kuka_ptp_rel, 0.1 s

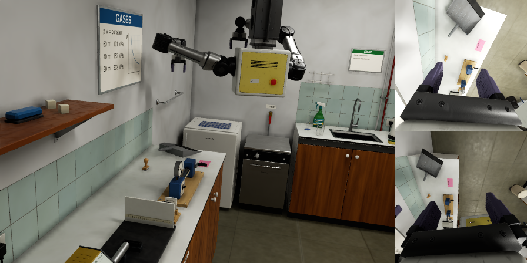R joints 124 4 -88 79 123 -100 78, 442 75 795, 0 0 -100, 0 -100 0, 94. L joints 21 108 -16 120 108 -87 12, 338 490 621, 0 0 -100, -19 -98 0, 70. Torso joints 730. Base. Camera -2154 480 846, 97 -6 -25, -4 -100 6

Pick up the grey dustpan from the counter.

L: PTP_REL {A1 -0.22, A2 -1.04, A3 -3.19, A4 0.37, A5 -2.51, A6 2.52, A7 -1.50}
